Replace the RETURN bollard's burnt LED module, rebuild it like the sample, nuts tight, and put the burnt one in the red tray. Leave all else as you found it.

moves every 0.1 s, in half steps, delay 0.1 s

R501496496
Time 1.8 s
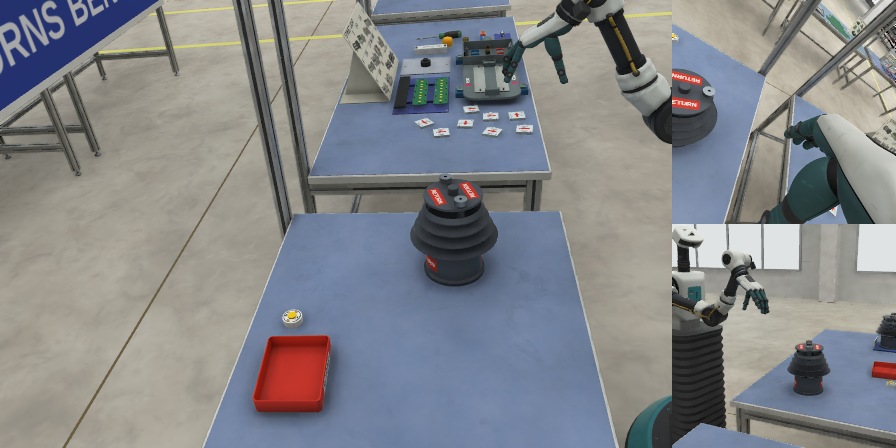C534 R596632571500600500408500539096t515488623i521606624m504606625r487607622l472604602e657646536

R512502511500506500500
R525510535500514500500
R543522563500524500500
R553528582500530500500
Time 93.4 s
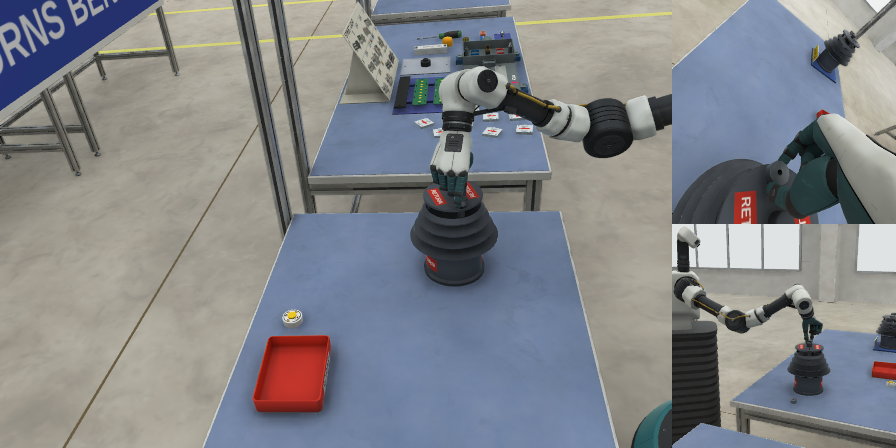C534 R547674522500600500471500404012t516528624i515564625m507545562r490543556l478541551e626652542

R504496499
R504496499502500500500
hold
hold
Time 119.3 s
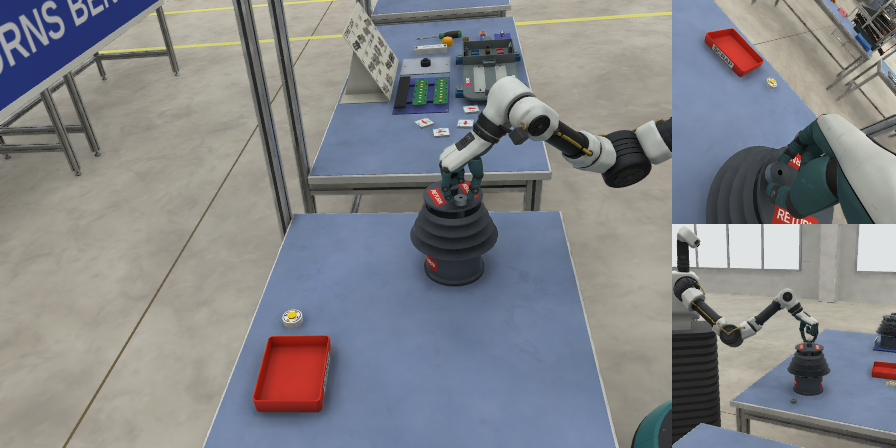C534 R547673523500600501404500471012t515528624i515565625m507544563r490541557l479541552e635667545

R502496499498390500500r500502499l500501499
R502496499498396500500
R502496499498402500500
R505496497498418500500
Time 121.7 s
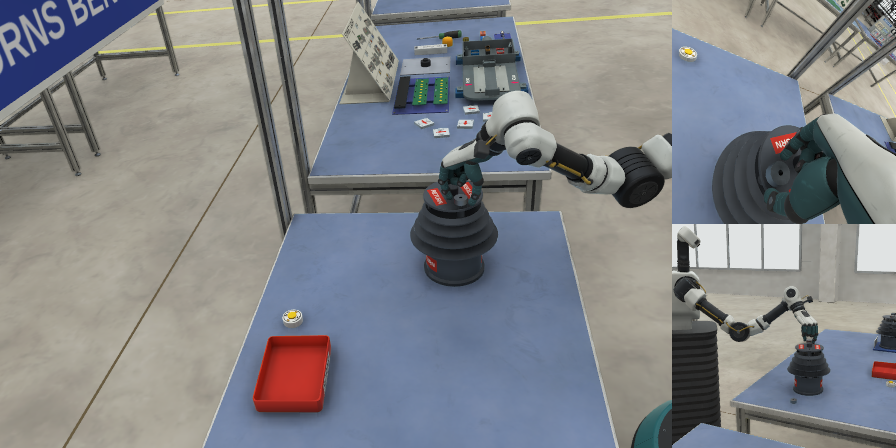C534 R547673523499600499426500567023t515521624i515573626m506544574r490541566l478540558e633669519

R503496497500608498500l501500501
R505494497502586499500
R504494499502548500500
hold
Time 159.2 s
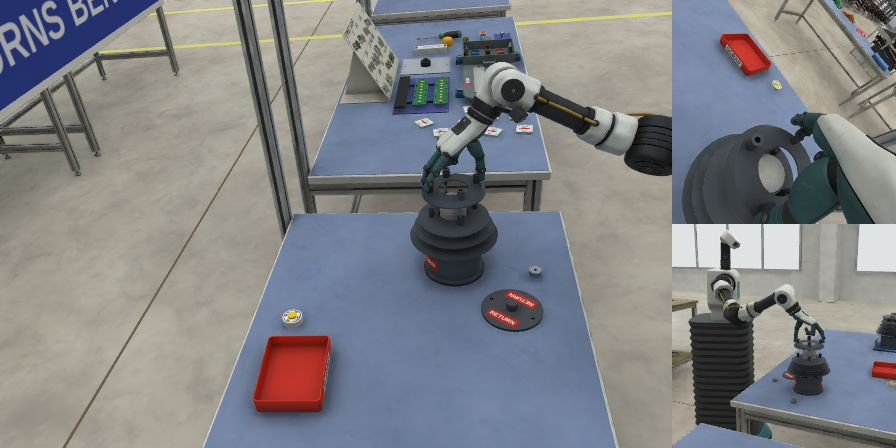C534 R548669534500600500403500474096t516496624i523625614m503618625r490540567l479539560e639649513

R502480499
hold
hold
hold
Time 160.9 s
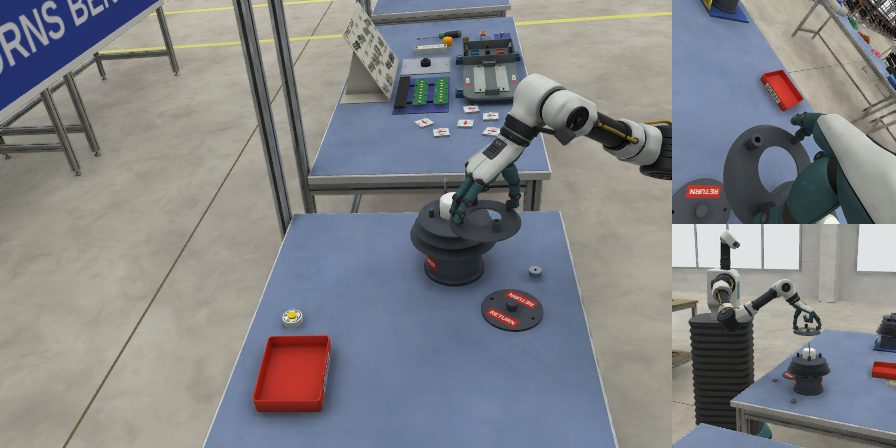C534 R557665493500600501406500465096t517496624i523625614m503618625r490540567l479539560e648655515

R522534407498494500500
R521540408500492500500
R520546412500492500500
R520554414500492500500
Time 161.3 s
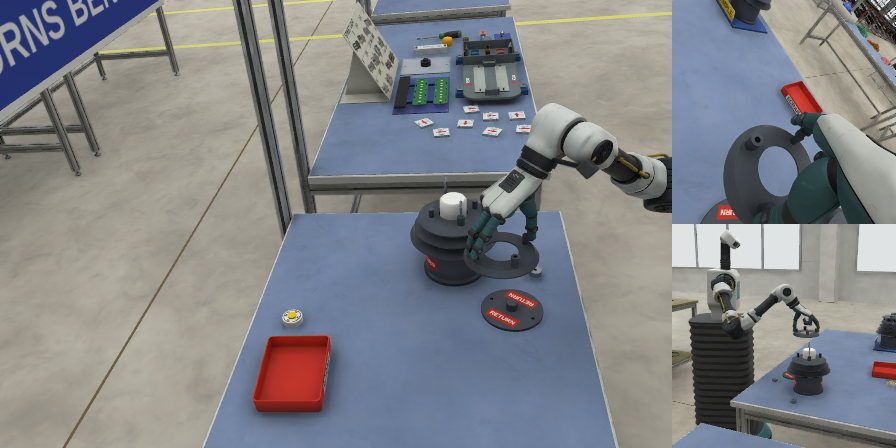C534 R562674473500600500408500460096t517496624i523625614m503618625r490540567l479539560e646672502

R519560420500494500500
R520566424500494500500
R517574434500494500500
R516580442500492500500
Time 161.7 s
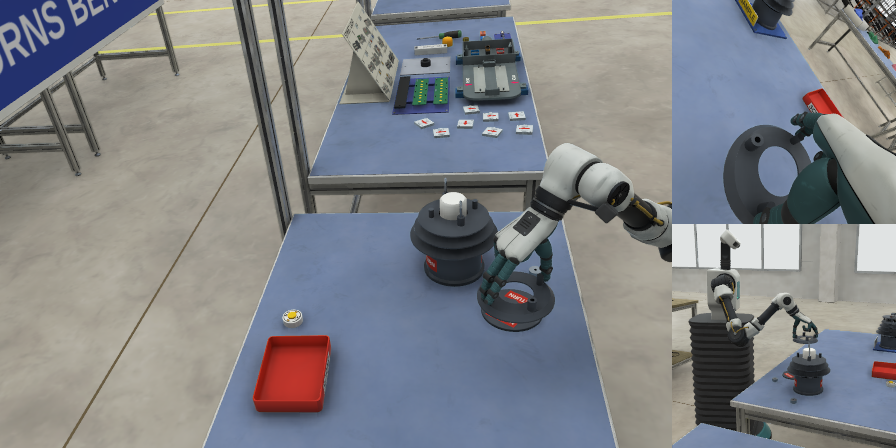C534 R565686460500600500410500457096t517496624i523625614m503618625r490540567l479539560e647684488

R511586453500492500500
R509588461500494500500
R509592471500494500500
R507592479502494500500
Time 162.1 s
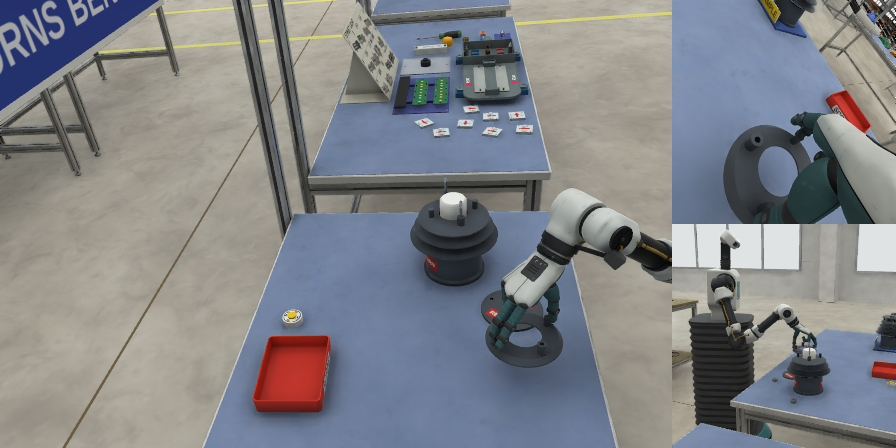C534 R567706450501600499412500453096t517496624i523625614m503618625r490540567l479539560e656695471

R505584489502494500500
R504570493
R502550499500498502500
R502530499
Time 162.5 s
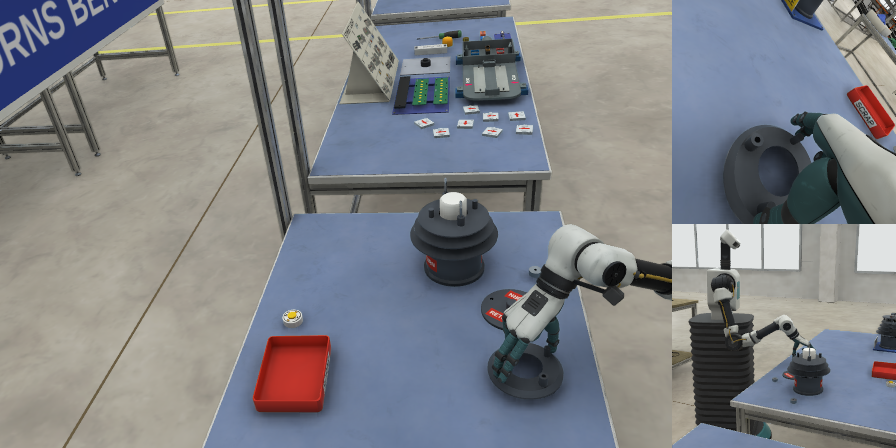C534 R567720449501600500413501450096t517496624i523625614m503617625r490540567l479539560e661698468

R502512499
hold
R502500499
hold
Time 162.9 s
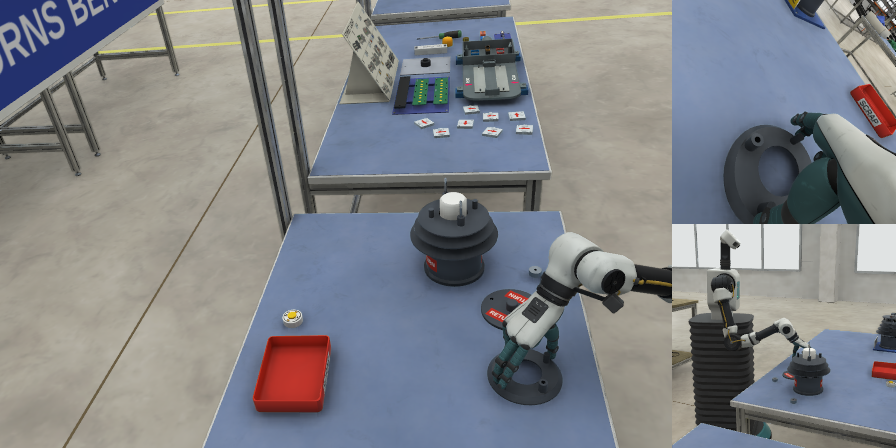C534 R567723449499600500413500450096t517496624i523625614m503618625r490540567l479539560e662699467

hold
Rt500501500m500514494
Rm500515493
Rm500515493
Rt500499500m500510494
Rm500505498
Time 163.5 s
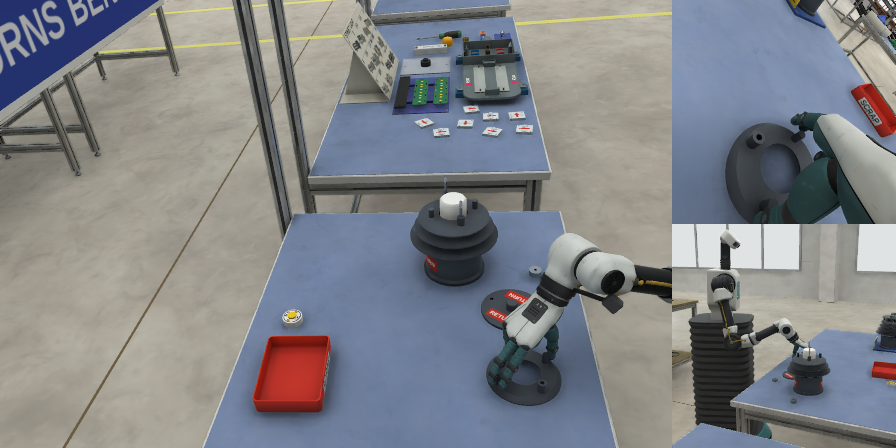C534 R567723449500600500413500450096t517497624i523625614m503632619r490540567l479539560e662699467

Rm501501499
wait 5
R500498500
hold
R500498498
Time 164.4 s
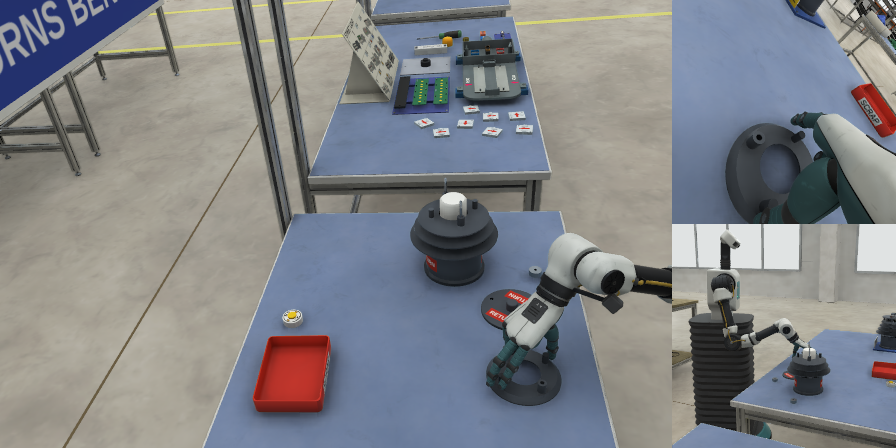C534 R567723449500600500413500450096t517496624i523625614m504635616r490540567l479539560e662699467

hold
hold
R504496501
R506492501
R506482501
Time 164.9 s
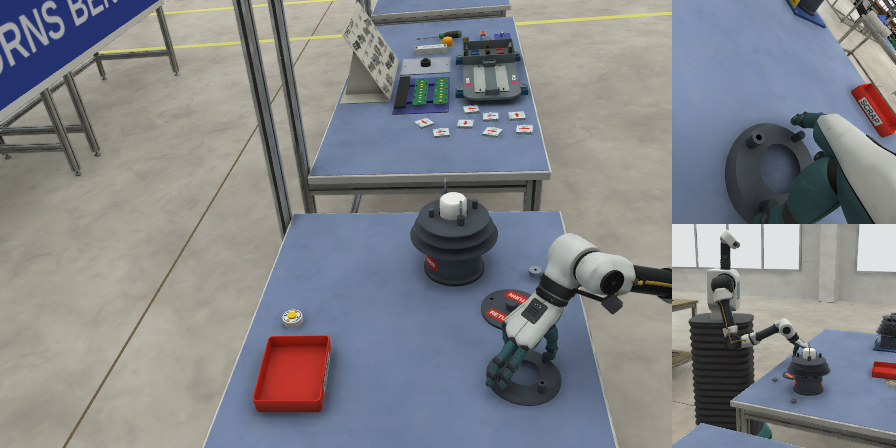C534 R567723449500600500413500450096t517496624i523625614m504635616r490540567l479539560e662699467

R502470499
R500460498
R500456498
R502456499
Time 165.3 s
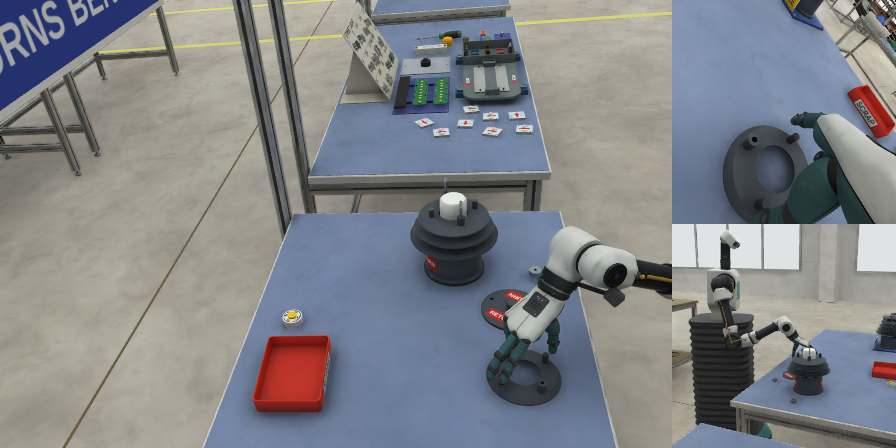C534 R567719450500600500413500450096t517496624i523625614m504635616r490540567l479539560e661698468

R502462499
R500474498
hold
hold
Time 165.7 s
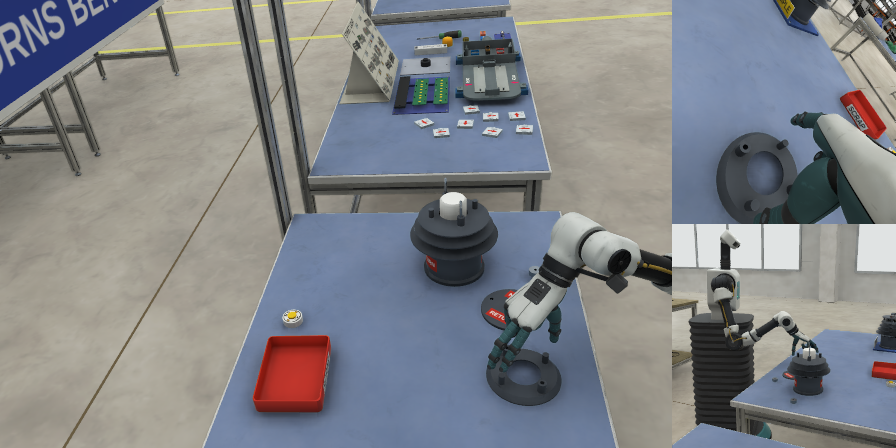C534 R567712450500600500413500450096t517496624i523625614m504635616r490540567l479539560e659697470

R502498499
hold
R501486504500504500500t498505500i501471511m502459509
R497466512500512500500
R493444531500520500500t499504500i500476508
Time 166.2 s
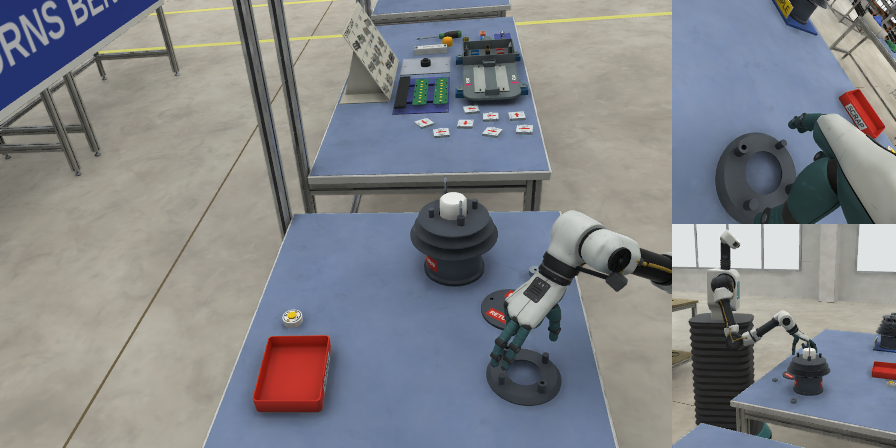C534 R567711450500600500413500451096t516498624i524610621m505613624r490540567l479539560e659697470

R486432552500528500500i500490502m501495500
R481430574500532500500m500497500
R478432585500536500500m500498500
R477434591500536500500
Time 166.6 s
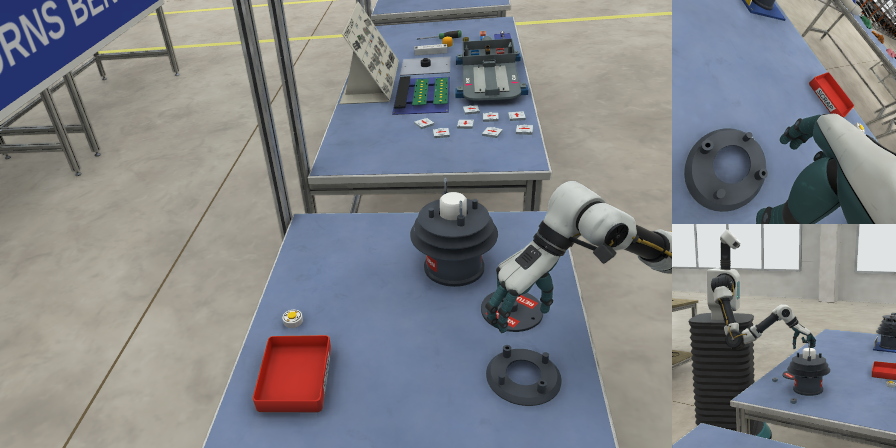C534 R564699462500600500405500469079t515500624i524594625m506595625r490540567l479539560e655692479

R477440591500536500500
R476442593502536500500
R476444593502536500500
R476446595502536500500
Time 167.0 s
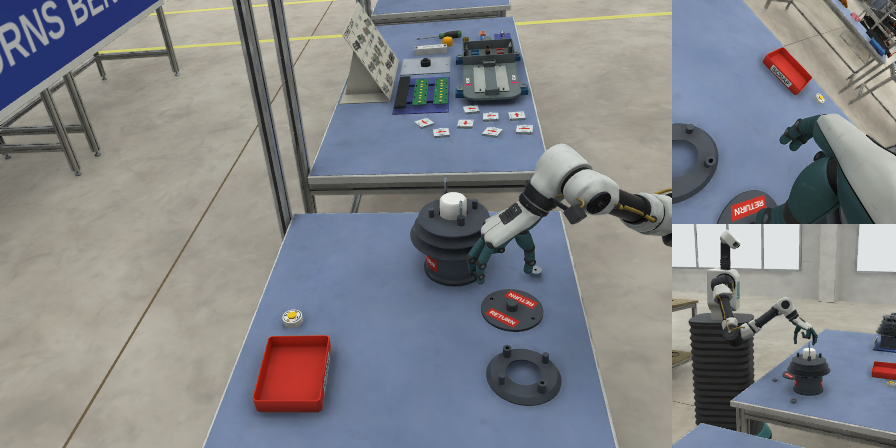C534 R559687480500600500400500493078t515500624i524593626m506594625r490540567l479539560e651681495

R476450595500536500500
R475452599500536500500
R475454599500536500500
R474454601502536500500
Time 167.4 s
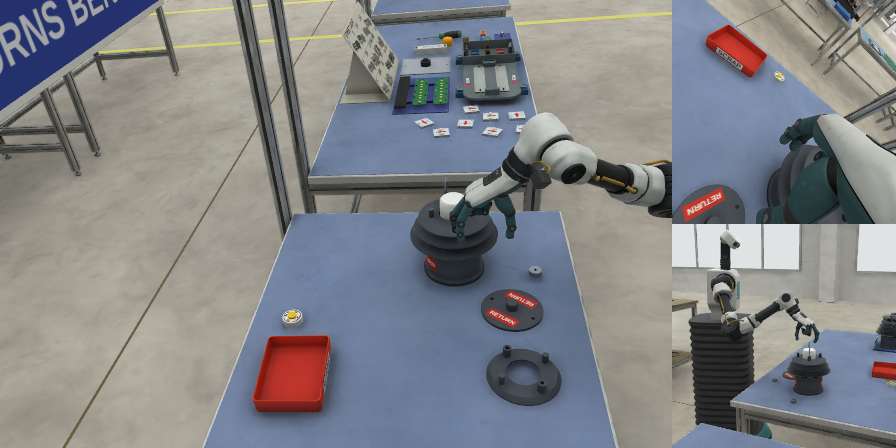C534 R553677502500600499402501520078t515500624i524593626m506594625r490540567l479539560e647668506

R474456601502536500500
R475462599502536500500
R476470595502534500500
R480480588502530500500
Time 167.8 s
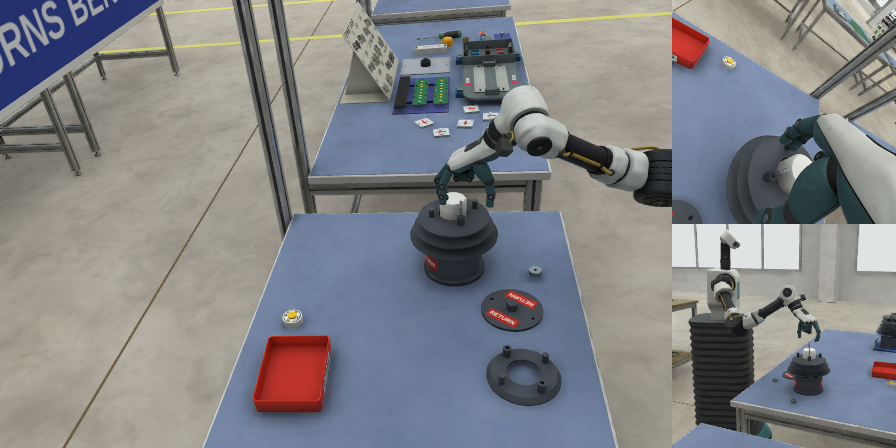C534 R549671520500600499409501541078t515500624i524593626m506594625r490540567l479539560e642663506

R483492574502526500500
R487506555502520500500
R493518529502514500500
R497518512502508500500
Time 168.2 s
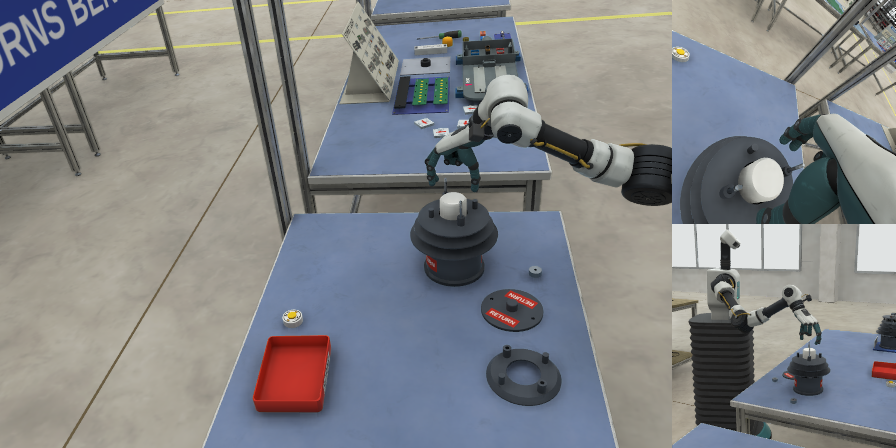C534 R545671534500600499417501555078t515500624i524593626m506594625r490540567l479539560e635659503

hold
hold
hold
hold
hold
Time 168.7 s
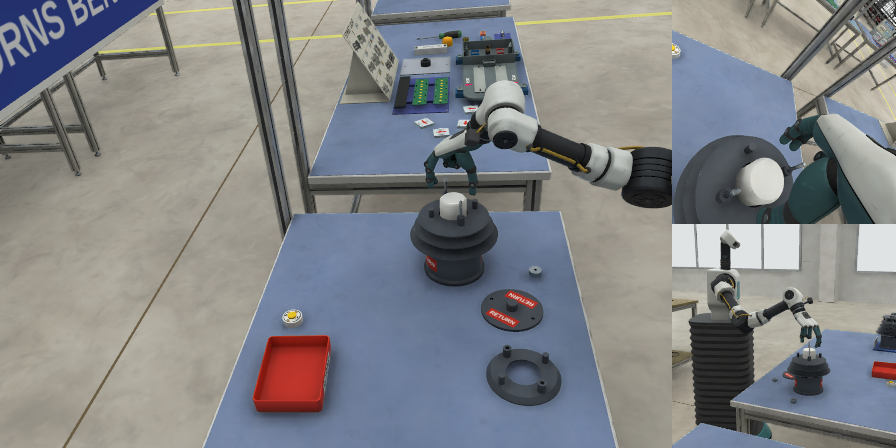C534 R545673535500600500418500557078t515500624i524593626m506594625r490540567l479539560e634660502

R503516497500502500500t500505501i500499500m500498500r500500499
R503536497t500515501i499494501m500493500r500500497l500500498
R505550497t500507500i500498500m500497500r500500499l500500499
R504546499t500515499i499492500m500493499r500500498l501500498
R505536497t500492499i500501499m500502500r500500501l501500501
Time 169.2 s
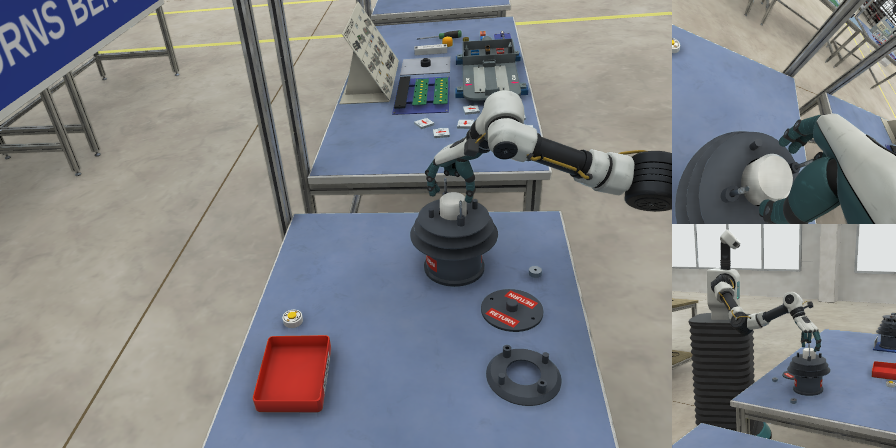C534 R545679534500600500419501558064t515511625i524590626m506589625r490540565l478539559e636663502

R503524497
R500512498t499489500
Rt500495500r500500501
Rt500499500
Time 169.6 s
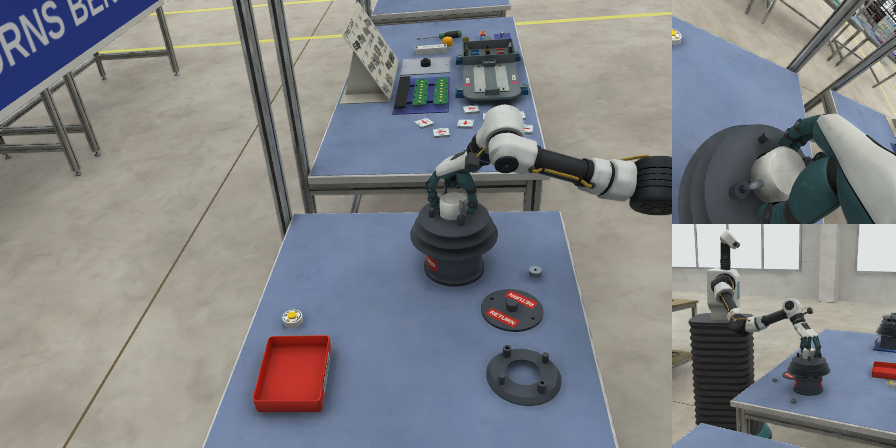C534 R545685534500600500419501558072t515504624i524590625m506590625r490540566l479539559e638665501

hold
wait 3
R504494499
hold
hold
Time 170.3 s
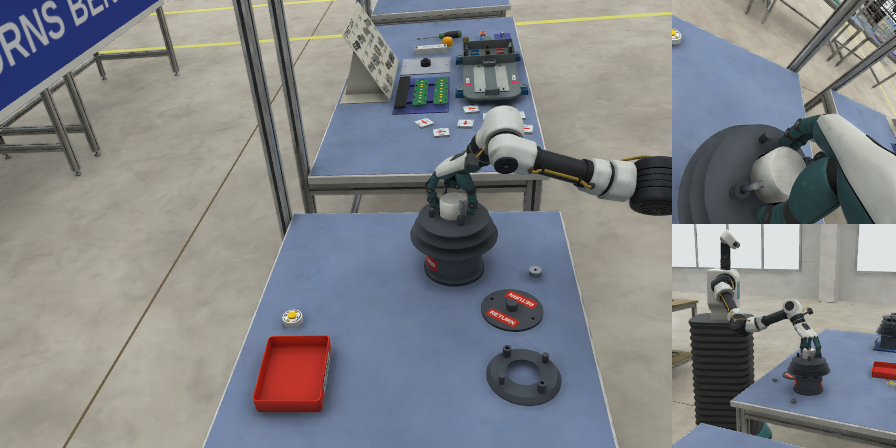C534 R545685534500600500419501558073t515502624i524590625m506591625r490540566l479539560e638665502

hold
Rt500506500i500494500m500495500
hold
Ri500494500m500495500
Rt500505500i500494500m500495500
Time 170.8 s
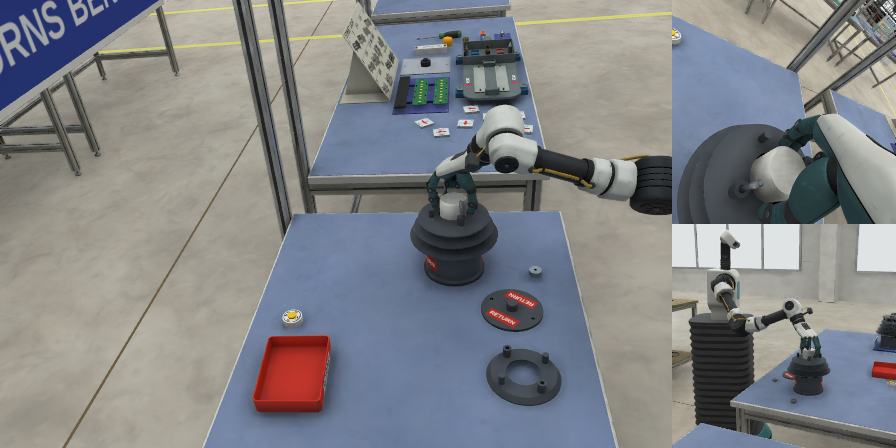C534 R545685534500600500419500558065t515507624i524586625m506587625r490540566l479539560e638665502

Rt500505500i500495500m500495500
Rt500505500i500495500m500495500
Rt500504500i500500501m500495500
Ri500498500m500498499
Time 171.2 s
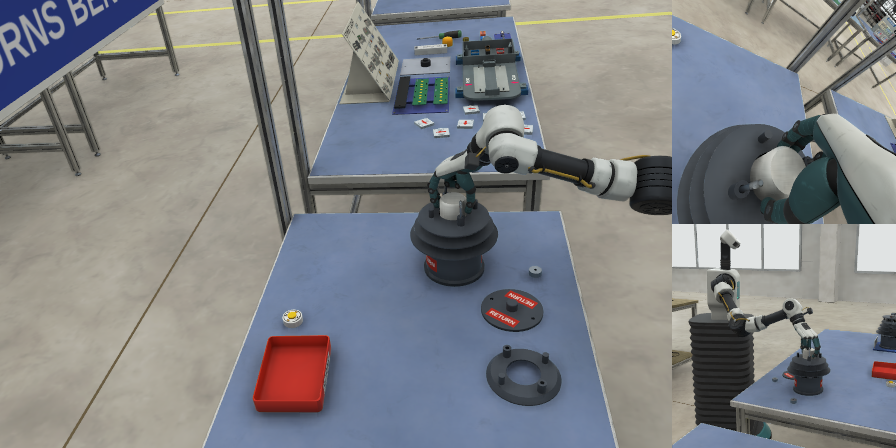C534 R545685534500600500419500558055t515511624i524581626m506581626r490540566l479539560e638665502

Rt501514499i500493500m500494499r500500498l500500498
Rt501523496i499488498m500490497r500500497
Rt501526495i499487498m500487497l501500497
Rt501527495i499485498m500486497r500500497
Rr500500497l501500497
hold
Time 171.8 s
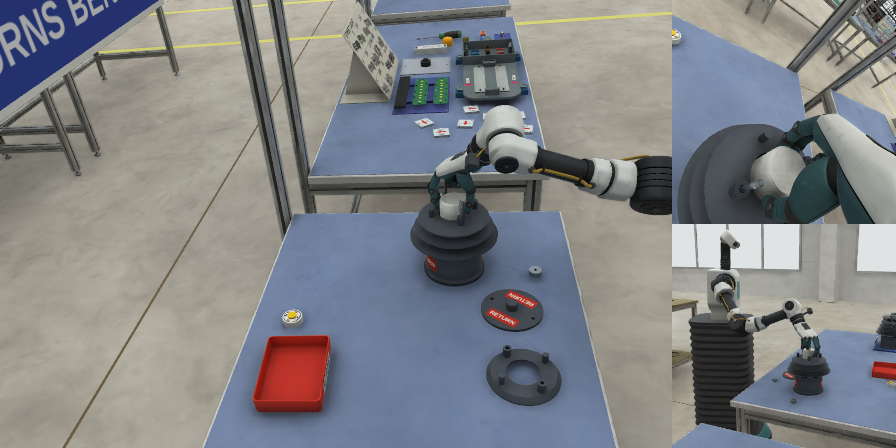C534 R545685534500600500419501558051t516514624i524580625m506580625r490540563l479539556e638665502

Rr500500497l500500498
Ri498486498l500500498
R503492497
R503486497r500501498l500501498
R502478499
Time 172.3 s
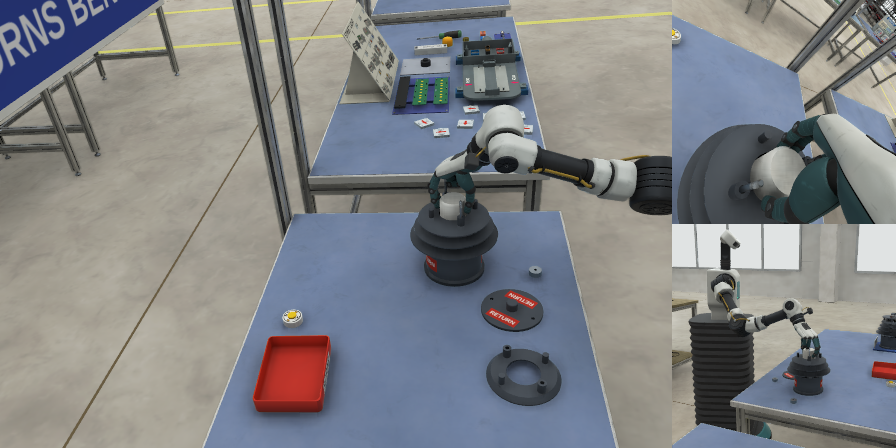C534 R545685534501600500419501558051t515513624i524579625m506580625r490540559l479539553e638665502

R502468499
R504460499r500501498l500501499
R505456497
R503448497
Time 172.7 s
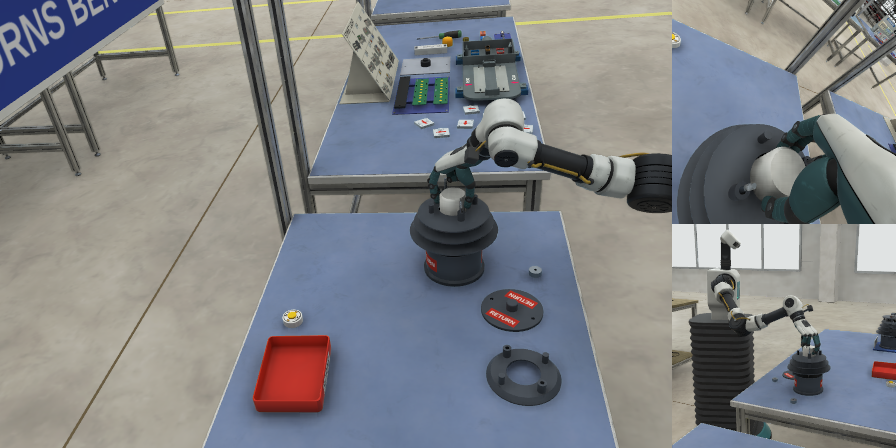C534 R545681534501600500419501558051t515513624i524579625m506580625r490541557l479541552e638664502

R502444499t502527495r499502499l500501499
R502440499
R504440499
R503434497
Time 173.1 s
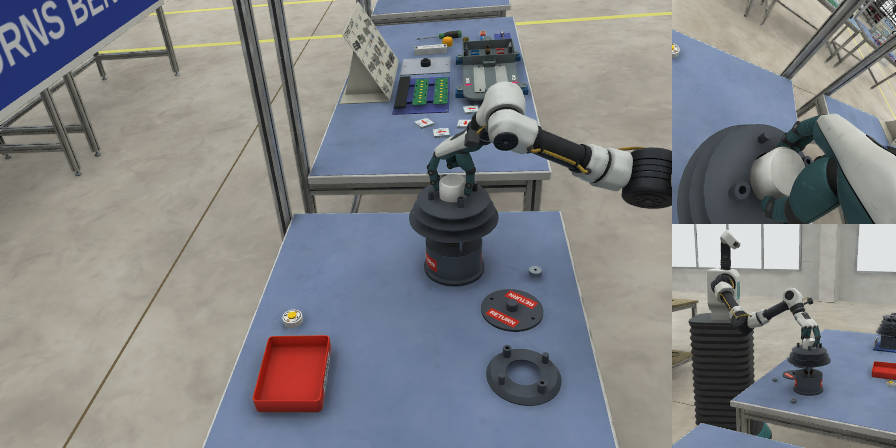C534 R545672534500600500419501558051t515513625i524579625m506580625r490543556l478542551e635661502

R505432497
R503430497
R503430497
R503432497
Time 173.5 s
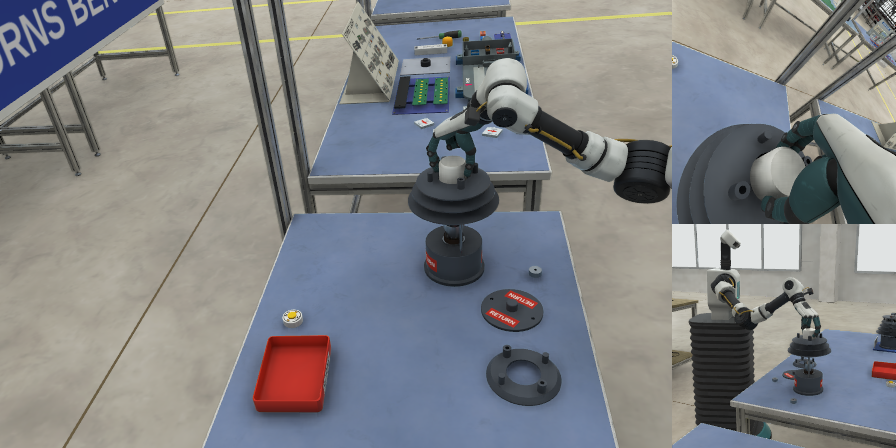C534 R545660534500600500419501558051t515513625i524579625m506580625r490543556l478542551e631656501

R505438497
R504450499
R502460499
R503470497
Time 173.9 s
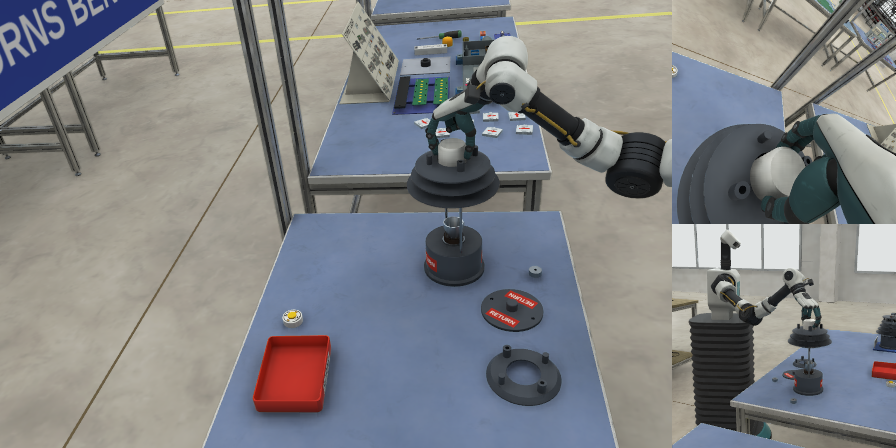C534 R545651535500600500419501558051t515513625i524579625m506580625r490543556l478542551e626651499

hold
hold
R504492499
hold
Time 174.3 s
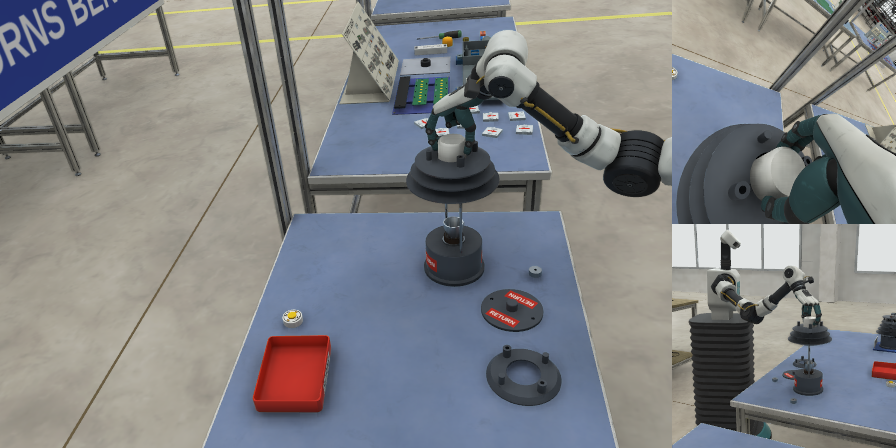C534 R545649534501600500419501558051t515513625i524579625m506580625r490543556l478542551e624649498

hold
hold
R498474481500498502500
R492458463500494502500
R481454430502490500500
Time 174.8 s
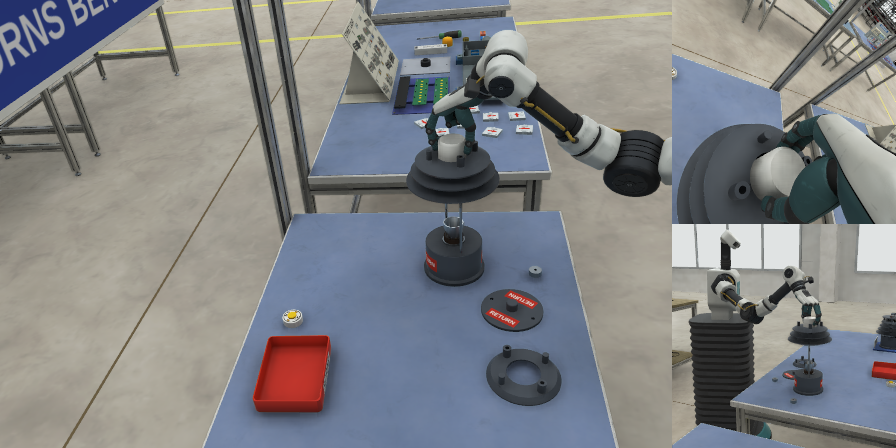C534 R544647533500600499418500558051t515513625i524579625m506580625r490543556l478542551e622648496

R472468407502490500500
R466486389500488500500
R465496387500488500500
R465504385500488500500
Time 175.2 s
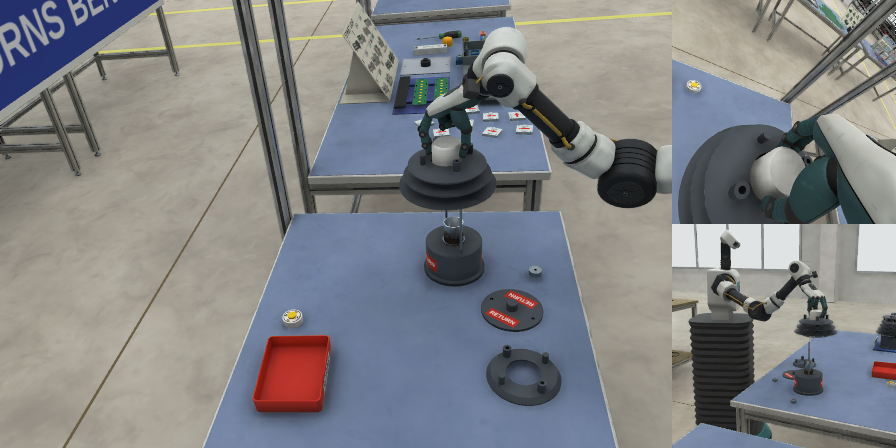C534 R539643518500600500415500552051t515513625i524579625m506580625r490543556l478542551e616648486

R467510388500488500500
R468516390500488500500
R468522392500488500500
R466526391500488500500
